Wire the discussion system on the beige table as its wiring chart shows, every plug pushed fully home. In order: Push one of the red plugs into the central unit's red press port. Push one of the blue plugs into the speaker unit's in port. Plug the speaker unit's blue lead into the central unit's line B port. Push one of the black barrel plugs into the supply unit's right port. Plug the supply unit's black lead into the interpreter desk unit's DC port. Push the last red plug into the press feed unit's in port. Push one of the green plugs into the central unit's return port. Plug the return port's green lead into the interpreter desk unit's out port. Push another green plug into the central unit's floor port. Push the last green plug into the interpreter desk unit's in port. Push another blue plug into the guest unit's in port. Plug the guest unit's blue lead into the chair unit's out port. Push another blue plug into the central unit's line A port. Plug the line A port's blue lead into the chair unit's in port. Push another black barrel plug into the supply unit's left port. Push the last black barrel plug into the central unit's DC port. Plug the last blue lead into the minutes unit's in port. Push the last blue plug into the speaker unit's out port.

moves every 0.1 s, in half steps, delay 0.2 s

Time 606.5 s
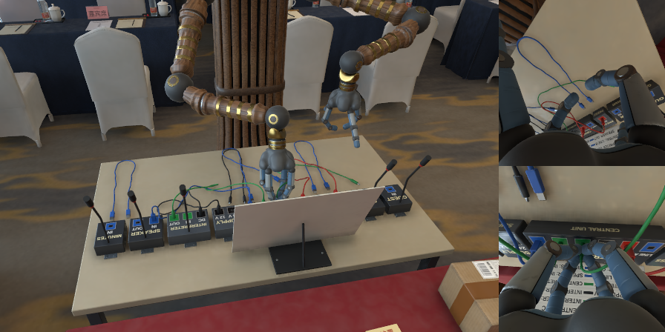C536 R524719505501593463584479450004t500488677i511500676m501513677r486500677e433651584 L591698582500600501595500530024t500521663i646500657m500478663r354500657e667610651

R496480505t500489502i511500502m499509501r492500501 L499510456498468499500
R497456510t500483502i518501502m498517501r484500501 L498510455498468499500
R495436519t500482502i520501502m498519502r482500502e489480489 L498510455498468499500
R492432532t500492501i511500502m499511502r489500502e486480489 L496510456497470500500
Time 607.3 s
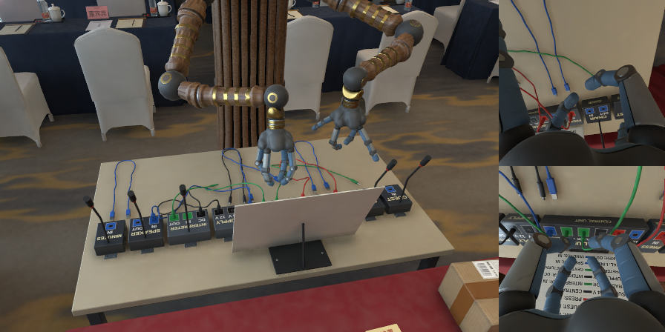C536 R522700515502593462584478450039t500470679i530500679m500530679r470500679e426647583 L591706562500600500570500572024t500521663i646500657m500478663r354500657e658619641

R452472551507468491500m500499500 L498576493e481536492
R453474550507468488500 L496576499e480540497
R459476549507466488500 L499548502e487526500
R463480547504466488500 L500514503
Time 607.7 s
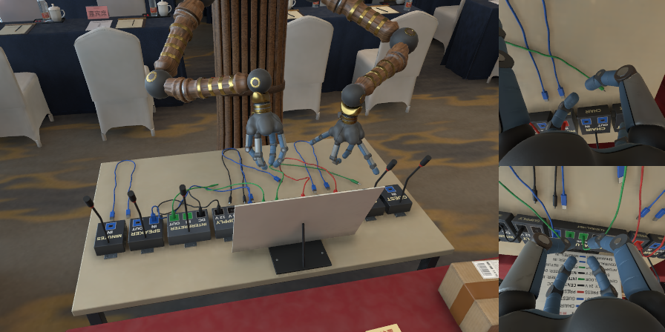C536 R515693524514593467591475466039t500471679i529500679m500529679r471500679e414649588 L591720560500600501568499574024t500521663i646500657m500478663r354500657e655625639

R471484543503466487500 L500500503
R477488538504466485500
R481490534503468487500
R484494530501468486500
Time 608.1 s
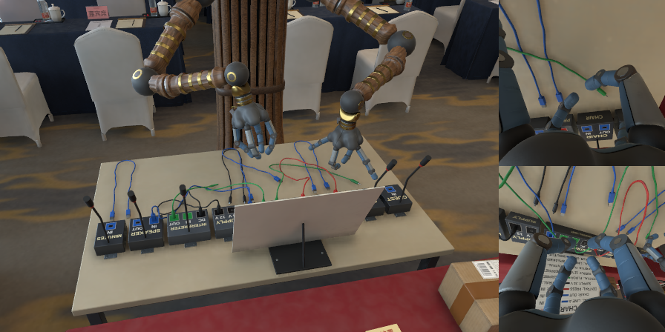C536 R508689534530592475594466489038t500471679i529500679m500529679r471500679e399651598 L591724560500600500568500573024t500521663i646500657m500478663r354500657e654628640

R485494532500468484500
R487494533498468483500e465506538
R487494533498468483500
R485492532495468483500
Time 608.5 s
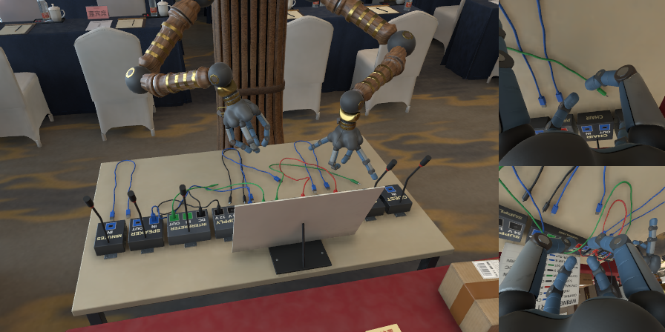C536 R505687542547587485588455515038t500471679i529500679m500529679r471500679e388653609 L591724560500600500568500573024t500521663i646500657m500478663r354500657e654628640

R485494532494470482500
R485494532495470481500
R485492532495470481500
R487494533492472481500
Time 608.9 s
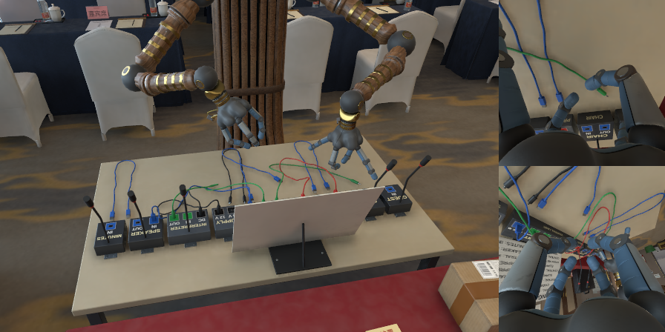C536 R503686549561579494575445537038t500471679i529500679m500529679r471500679e382656619 L591724560500600500568500573024t500521663i646500657m500478663r354500657e654628640

R488494531492472481500
R488494531490472480500
R485494532490474480500
R485494532490476480500
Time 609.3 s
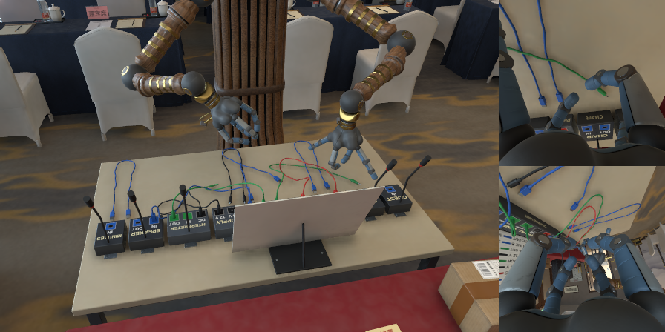C536 R501684556571570502559439553038t500471679i529500679m500529679r471500679e380659626 L591724560500600500568500573024t500521663i646500657m500478663r354500657e654628640

R488494531490476477500
R488494531489476476500
R488494531487476477500e505518529
R489494530486478479500
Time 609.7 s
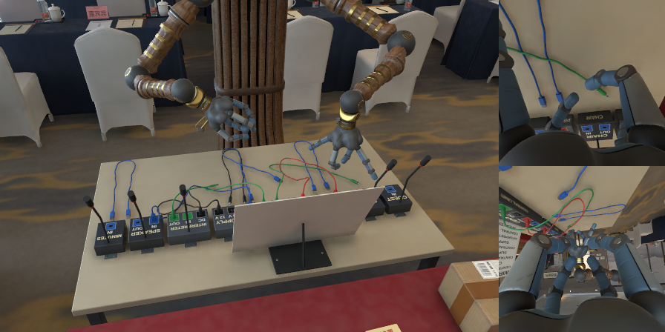C536 R498682563582556511534436569038t500471679i529500679m500529679r471500679e380666638 L591724560500600500568500573024t500521663i646500657m500478663r354500657e654628640

R492496519493488487500
hold
R500500503500498500500
hold
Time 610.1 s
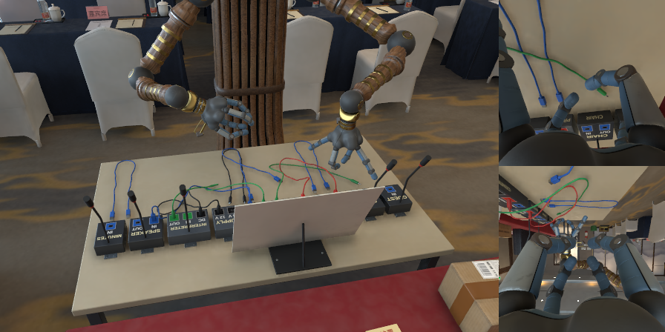C536 R496681568586548516520438576038t500471679i529500679m500529679r471500679e381668643 L591724560500600500568500573024t500521663i646500657m500478663r354500657e654628640

hold
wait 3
R502500504 L503498502
hold
hold
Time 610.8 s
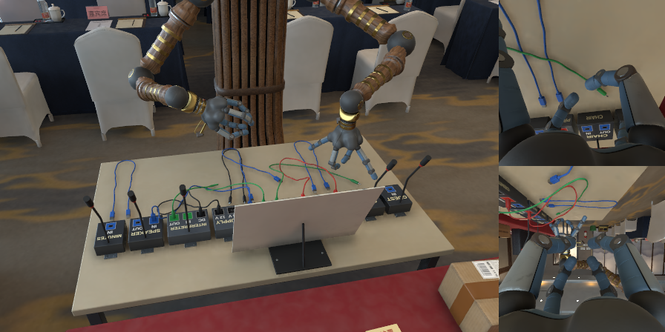C536 R496681568586548517520438576038t500471679i529500679m500529679r471500679e381668642 L591724560501600500568500573024t500521663i646500657m500478663r354500657e654628640

hold
L498524499500498500500m500501500
L498546496500494500500t500497498i497500502m500505497r503500503
L498550496t500498500i501500500m500502500r500500501
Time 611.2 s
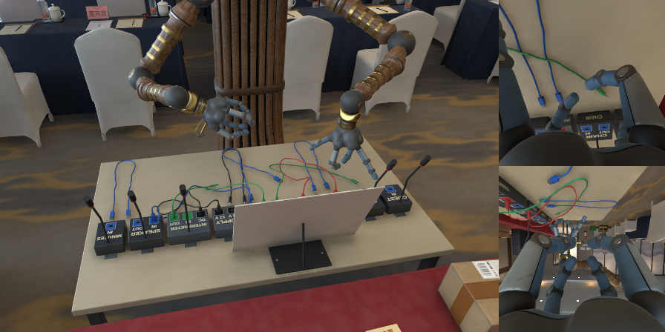C536 R497682568586548517520438576038t500471679i529500679m500529679r471500679e381668643 L592724560500600500568500573024t500521663i646500657m500478663r354500657e654628640

L501540496499496502500t500497499i500500501m500504498r501500501
L500534500t500494497i496500504m500509495r504500503
L500526503498500499500t500499500i499500500m500501500r499500499e492508494
L499514502t500497499i498500502m500504499r500500499
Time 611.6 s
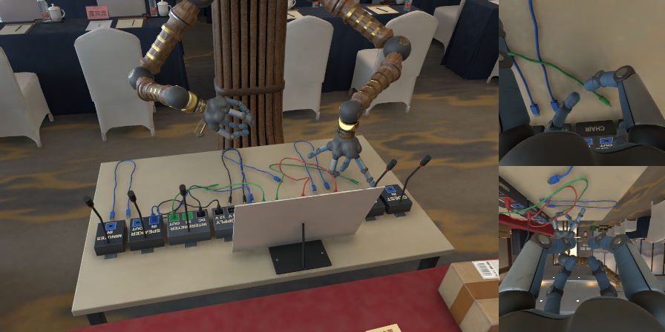C536 R497682568586548517520438576038t500471679i529500679m500529679r471500679e381668643 L591735559500600500565500576017t500518662i646500658m500482661r356500659e650635640

Lt500503503i505500496m500495504r497500497
Li503500497r495500496
Lt500499502i504500496m500500503
Lt500496500m500504501
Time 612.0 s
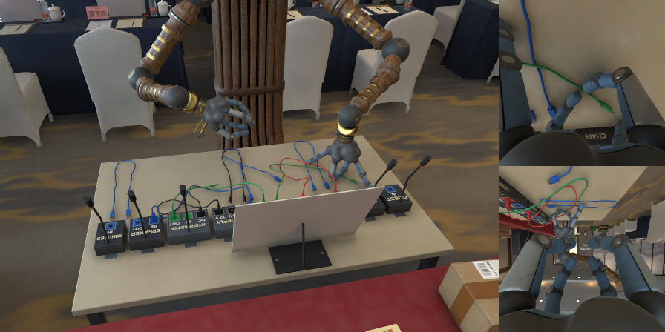C536 R497682568586548517520438576038t500471679i529500679m500529679r471500679e381669642 L591738558500600500565500576013t500517662i643500660m500484661r360500663e650635639

Lt500495500m500505500
Lt500495500m500505500
Lt500495500m500505500
Lt500495500m500505500
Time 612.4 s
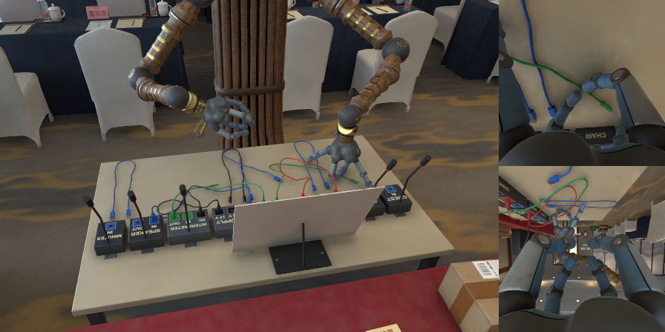C536 R497682568586548517520438576038t500471679i529500679m500529679r471500679e381669642 L591738558500600500565500576008t500514663i646500657m500486663r356500660e650635639

Lt500495500m500505500
Lt500495500m500506501
Lt500495500m500507501
Lt500494495i497500503m500509493r499500499
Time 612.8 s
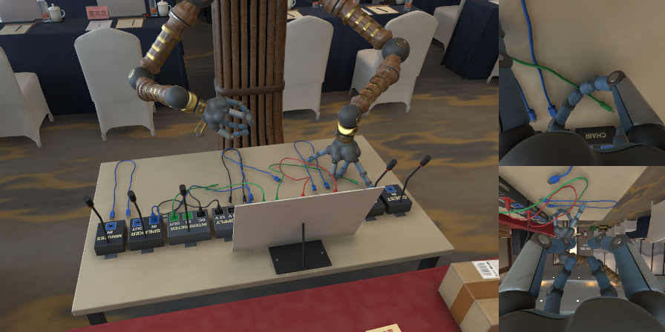C536 R497682568586548517520438576038t500471679i529500679m500529679r471500679e381669642 L591737558500600500565500576000t500508664i646500657m500490664r356500659e650635639

Lt500488490i493500506m500517486r503500502
Lt500484486i492500506m500522480r507500506
L502500504i492500506r508500506
L500482503i492500506r506500505
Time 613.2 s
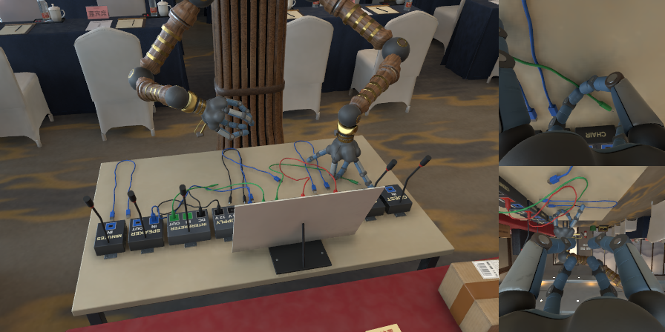C536 R496682568586548517520438576038t500471679i529500679m500529679r471500679e381669642 L591737558500600500565500576000t500508665i644500660m500492664r358500661e650635639

L499460504i492500505r505500504
L498440506i492500505r507500504
L494430511i492500505r504500502
L488426519i492500505e515466497
